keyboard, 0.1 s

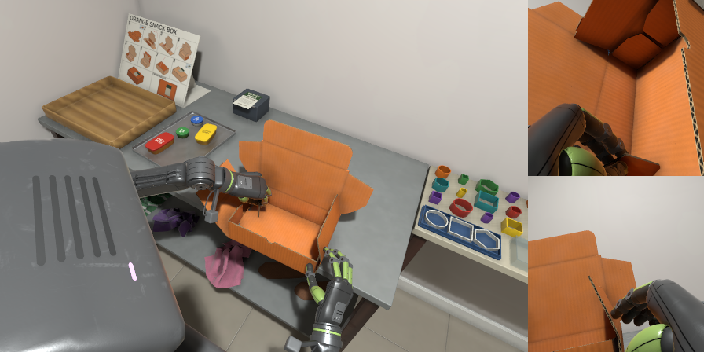R 165 647 359, -23 21 95, 62 -71 31, 46, tips 17 25 125, 21 84 127, 4 87 125, -12 92 121, -27 94 108. L 17 663 557, 19 92 34, -98 20 -1, 0, tips 15 -45 121, 22 -56 125, 3 -56 126, -10 -38 115, -27 -51 109. Base. Camera 1564, 4 70 71, 100 -6 0

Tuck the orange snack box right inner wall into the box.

R> w1 e1 z4 middle 0 -4 0 ring 0 -3 0 little 0 -3 1
